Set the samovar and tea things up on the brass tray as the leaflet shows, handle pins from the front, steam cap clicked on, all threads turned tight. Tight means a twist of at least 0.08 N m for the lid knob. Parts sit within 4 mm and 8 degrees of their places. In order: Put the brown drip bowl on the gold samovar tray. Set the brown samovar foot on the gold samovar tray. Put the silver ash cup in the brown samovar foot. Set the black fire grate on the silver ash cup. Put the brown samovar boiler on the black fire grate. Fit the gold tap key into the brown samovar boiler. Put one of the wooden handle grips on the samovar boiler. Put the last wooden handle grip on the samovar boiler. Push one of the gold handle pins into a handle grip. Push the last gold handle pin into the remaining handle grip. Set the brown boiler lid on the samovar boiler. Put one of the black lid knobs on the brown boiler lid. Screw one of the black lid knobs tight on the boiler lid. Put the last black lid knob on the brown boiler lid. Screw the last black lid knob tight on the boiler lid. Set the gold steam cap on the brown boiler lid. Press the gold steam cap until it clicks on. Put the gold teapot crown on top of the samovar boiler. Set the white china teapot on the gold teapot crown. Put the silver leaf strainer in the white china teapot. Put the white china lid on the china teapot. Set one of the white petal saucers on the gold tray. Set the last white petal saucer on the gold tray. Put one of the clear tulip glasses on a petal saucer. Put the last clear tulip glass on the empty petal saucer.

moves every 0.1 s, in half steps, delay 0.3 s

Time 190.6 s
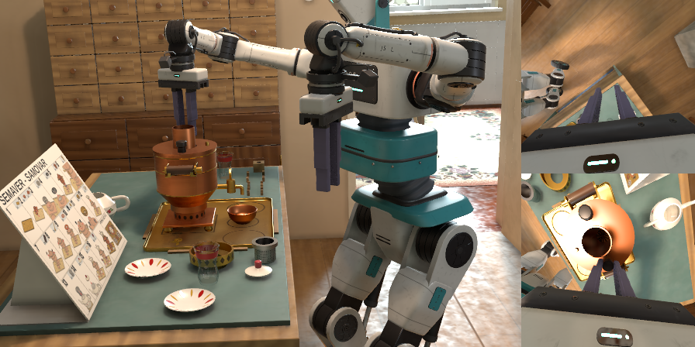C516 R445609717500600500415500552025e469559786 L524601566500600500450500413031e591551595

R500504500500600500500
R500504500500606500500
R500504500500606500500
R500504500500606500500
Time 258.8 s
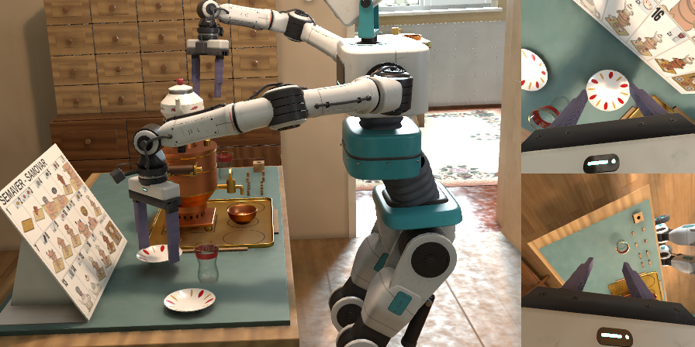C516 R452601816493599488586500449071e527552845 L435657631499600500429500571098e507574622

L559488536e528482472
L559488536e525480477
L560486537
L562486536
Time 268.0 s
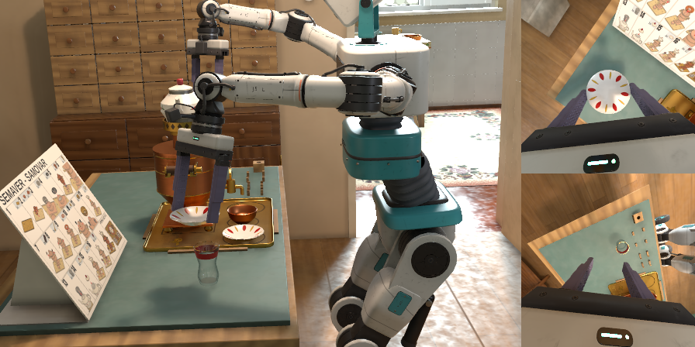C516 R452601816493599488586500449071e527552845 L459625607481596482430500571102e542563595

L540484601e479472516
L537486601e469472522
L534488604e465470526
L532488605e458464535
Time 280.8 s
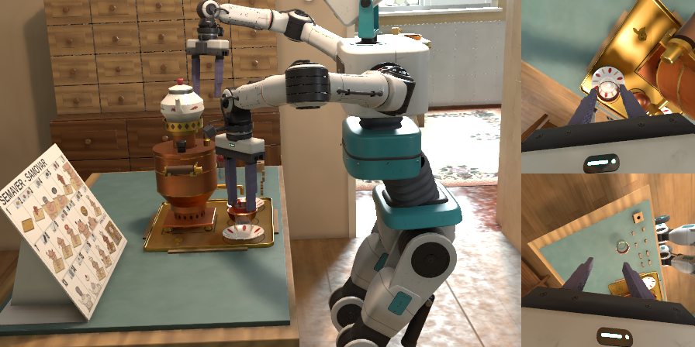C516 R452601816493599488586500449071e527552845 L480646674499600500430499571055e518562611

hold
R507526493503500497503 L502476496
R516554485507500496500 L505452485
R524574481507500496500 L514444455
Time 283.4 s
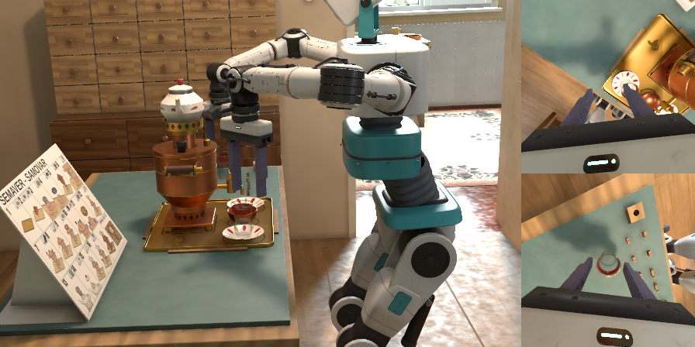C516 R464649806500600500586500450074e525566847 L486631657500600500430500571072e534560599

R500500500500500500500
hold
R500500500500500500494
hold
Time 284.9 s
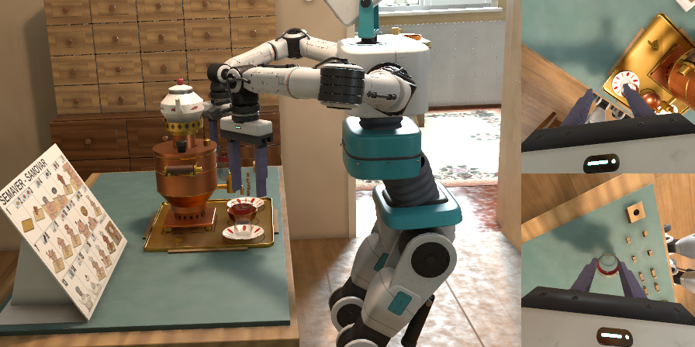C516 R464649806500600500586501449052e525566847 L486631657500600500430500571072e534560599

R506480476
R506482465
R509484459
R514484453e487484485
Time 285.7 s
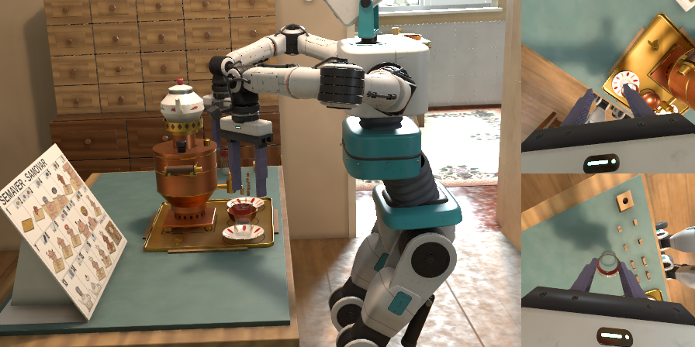C516 R466642795499600501586501449052e523562844 L486631657500600500430500571072e534560599

R516490443
R513490443
R512492444
R513494443
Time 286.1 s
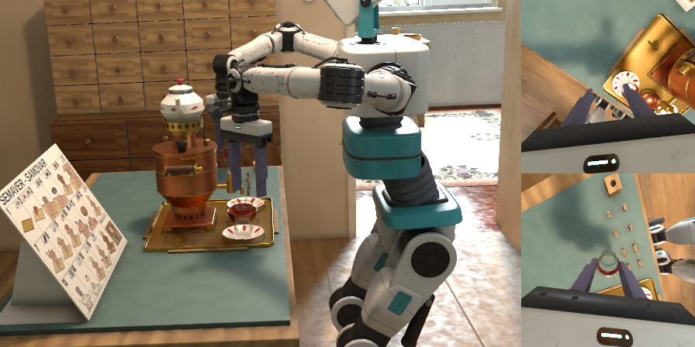C516 R470639782500600501586501449052e518560840 L486631657500600500430500571072e534560599

R513494443e478488466
R513494443e479486465
R510494442e478490463
R510496440e477492459
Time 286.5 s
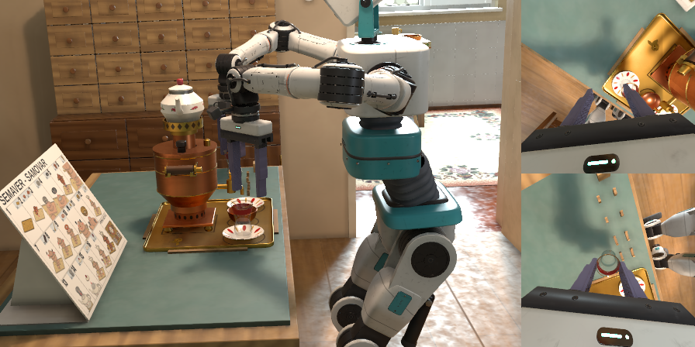C516 R473638770500600501586501449052e513558833 L486631657500600500430500571072e534560599

R510498440e477492456
R510498440
R510500442497500500500
R512504444
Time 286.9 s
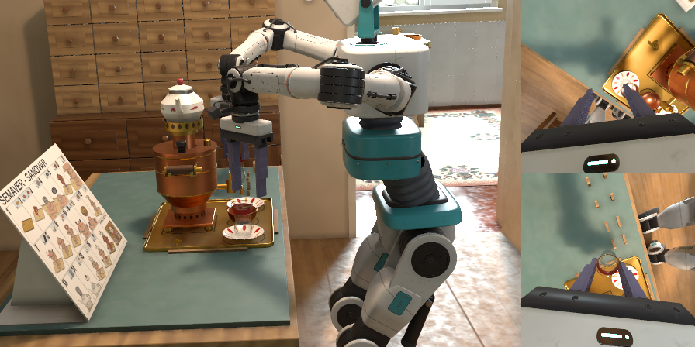C516 R475637757500600501586500449052e508556824 L486631657500600500430500571072e534560599

R511504447
R511506450
R510508454
R509510459
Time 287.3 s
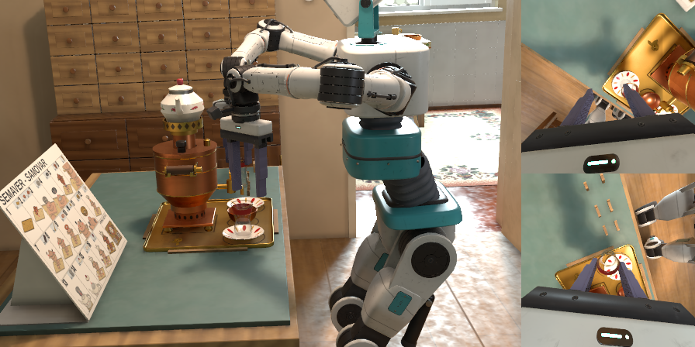C516 R478637744500600500586500449052e503555815 L486631657500600500430500571072e534560599

R509510462
R508510466
R507510472
R504506483
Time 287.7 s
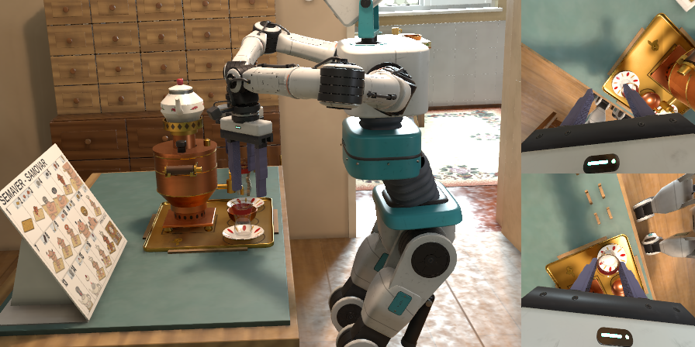C516 R480639735500600500586500449052e500556807 L486631657500600500430500571072e534560599

hold
hold
hold
R499514501
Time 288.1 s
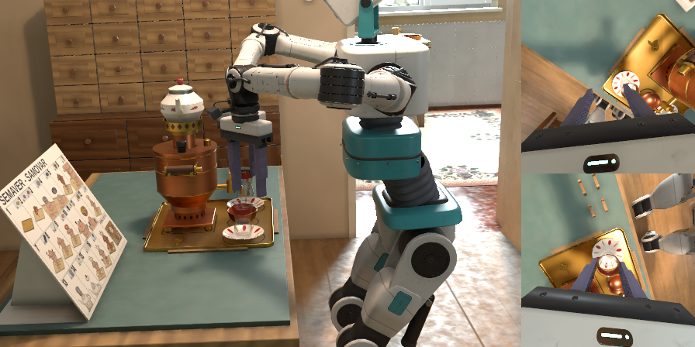C516 R481641730500600500586500449052e499557801 L486631657500600500430500571072e534560599

R499526501
R499528501497500500500
R500522500499500499520
R500512500500500500500
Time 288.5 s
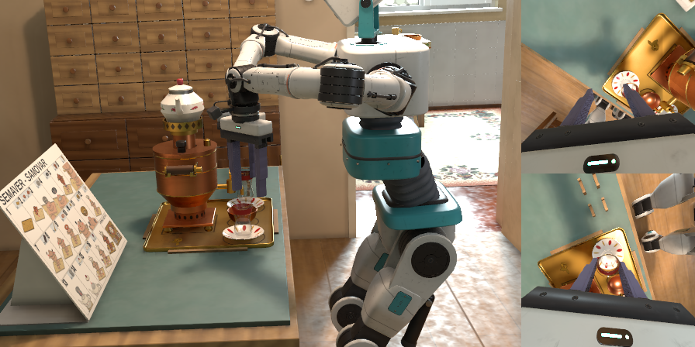C516 R481643730500600499586500449052e499557801 L486631657500600500430500571072e534560599

hold
hold
hold
hold
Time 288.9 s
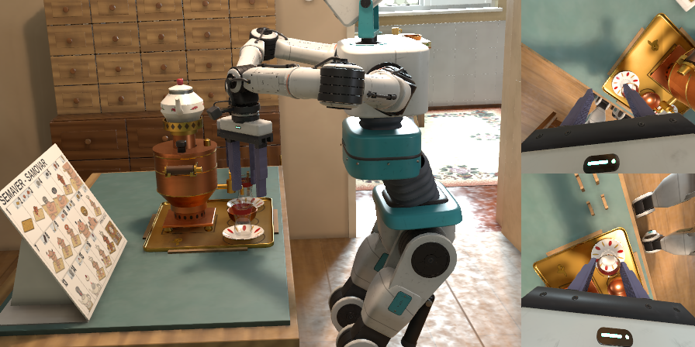C516 R481647730500600499586499449068e498560801 L486631657500600500430500571072e534560599

R500476500
R506452500e508468503
R524434500
R544426501
R555422499
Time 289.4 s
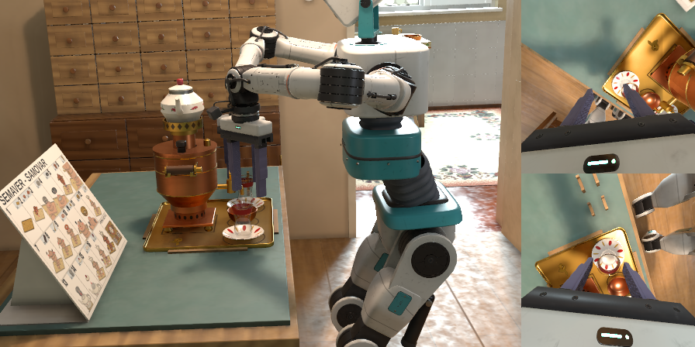C516 R481643730500600498586499449072e498559802 L486631657500600500430500571072e534560599

R558422499
R558422499
R557424500
R548434500
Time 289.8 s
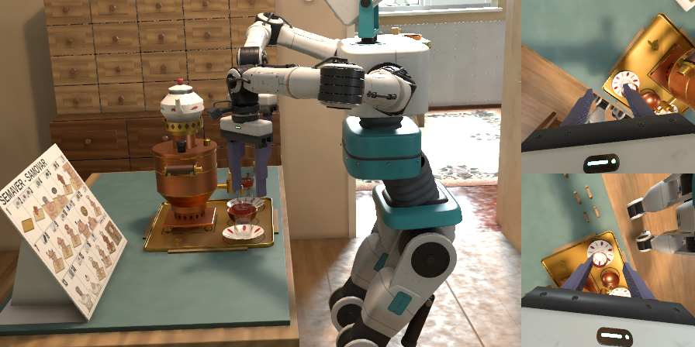C516 R490627730499600498586500449072e502550804 L486631657500600500430500571072e534560599

R537448499
R521470500
hold
hold
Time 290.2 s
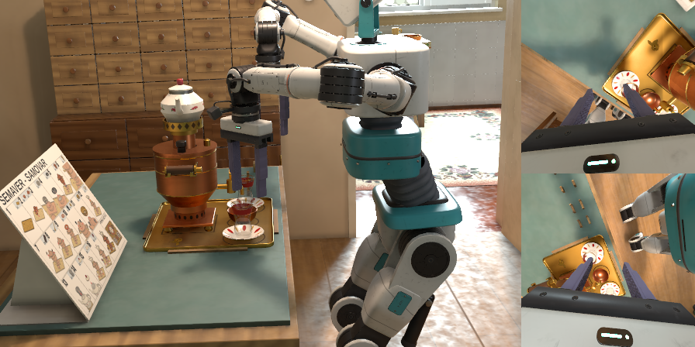C516 R502612730499600498586500449072e506541806 L486631657500600500430500571072e534560599

hold
hold
hold
hold
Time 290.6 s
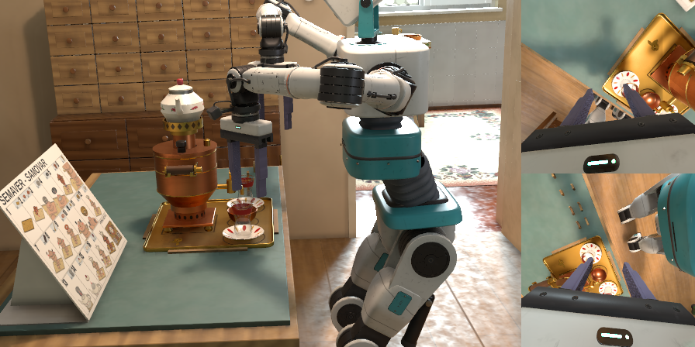C516 R503609730500600499586500449072e507539806 L486631657500600500430500571072e534560599

hold
hold
hold
hold
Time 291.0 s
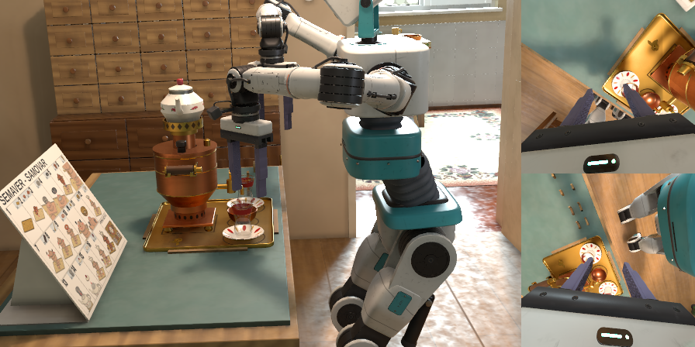C516 R503609730500600499586499449072e507539806 L486631657500600500430500571072e534560599

hold
hold
hold
hold
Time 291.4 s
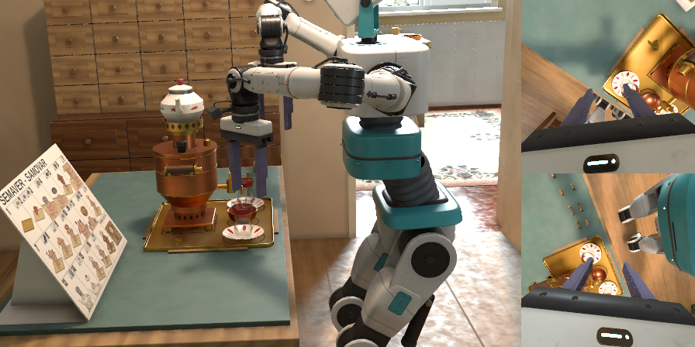C516 R503609730500600499586499449072e507539806 L486631657500600500430500571072e534560599

done
